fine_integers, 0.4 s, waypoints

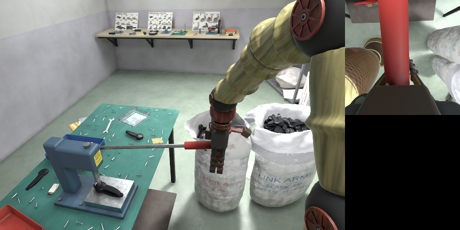R 322 -322 953, 2 -1 -100, 34 -94 1, 17. Base. Camera 124 233 1532, 48 -70 -53, -84 -54 -4
32185,-32156,95270,30821,5472,229,1743,0,0,0

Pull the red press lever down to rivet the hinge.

32283,-32298,94613,30786,5461,294,1749,-4,-3,-1
